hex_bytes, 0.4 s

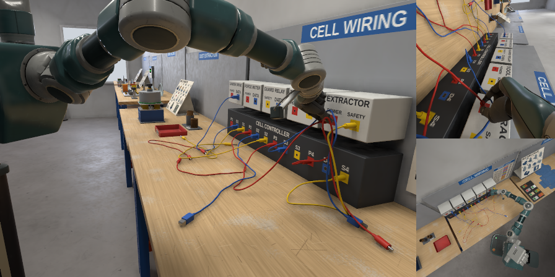R 309 130 706, 76 62 19, -23 -1 97, 0, tips 12 38 124, 16 59 126, 7 45 63, -10 43 56, -22 42 51. Base. Camera 339, 0 25 97, 100 -1 0

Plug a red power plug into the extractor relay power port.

7D27FF82F800800800FE88168977A981876679F800800800800800800800800800800800800
